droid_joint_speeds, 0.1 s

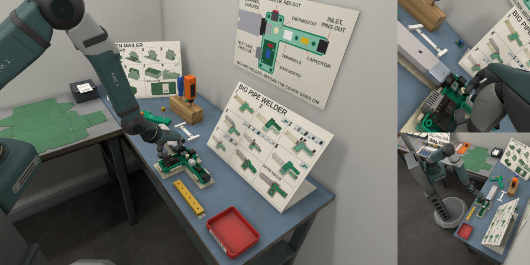R joints 58 47 121 -29 -2, 343 -428 869, 2 -8 -100, 56 -83 8, 21, tips 16 22 106, 17 72 108, 6 44 74. Torso joints 720. Base. Camera -374 -524 1520, 80 0 -61, 1 -100 1

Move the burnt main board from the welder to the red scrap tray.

[0.00, 0.27, -0.12, -0.14, 0.00, 0.80, 0.000, 0.011, 0.000, 0.000, -0.022, -0.011, 0.000, 0.000, 0.000, -0.001, 0.000, 0.000, 0.00]
